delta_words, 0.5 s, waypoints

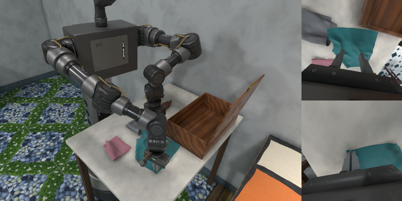R 57 807 584, 4 100 6, -84 0 55, 2. L 49 690 775, 8 99 -7, 74 -10 -67, 45. Base. Camera 822, 2 57 82, 100 -4 0

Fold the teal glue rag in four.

R left 18 up 11 near 19 cw 1 close 2 L right 12 near 17 cw 2 B500500500
